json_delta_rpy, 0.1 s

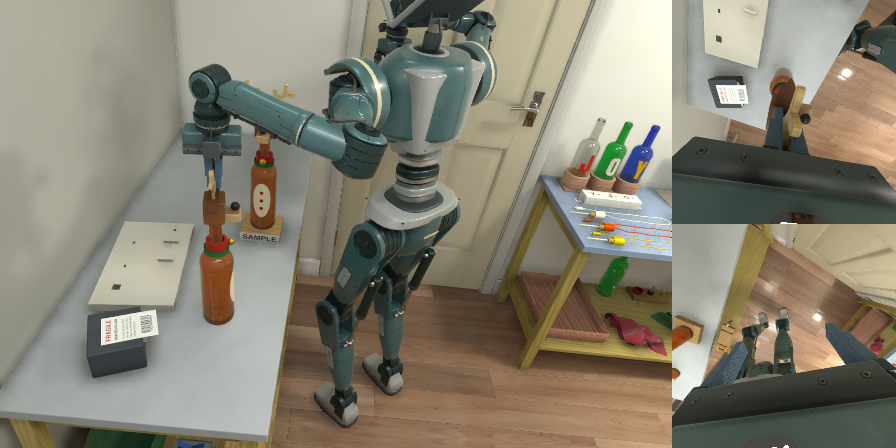R 325 -201 407, 0 0 -100, 0 -100 0, 110. L 53 575 379, 0 1 -100, -52 -85 0, 5. Base. Camera -744 978 926, 59 -56 -58, -63 -77 11

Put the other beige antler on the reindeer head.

{"left": {"position": {"x": -0.1, "y": -0.2, "z": 1.4}, "grip": 0.00}}
